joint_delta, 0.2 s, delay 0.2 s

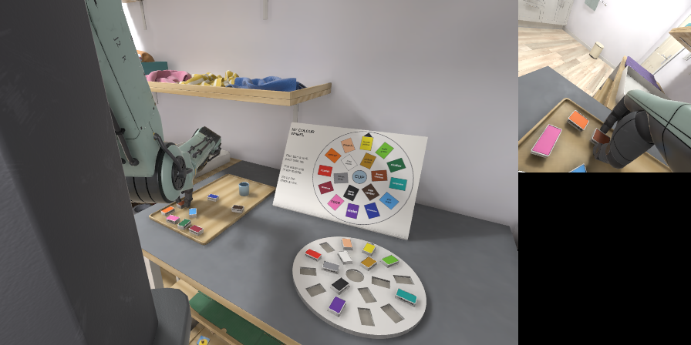R joints 11 15 73 33 -70 -66, 618 13 25, 0 0 -100, 67 74 0, 10, tips 20 35 149, 21 76 150, 8 53 90, -13 49 80. Torso joints 775. Base. Camera -204 -163 484, 91 -10 -40, -11 -99 0

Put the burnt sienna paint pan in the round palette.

R500499502500499501490t501508498i501492498m500499496r500500496 B500500500
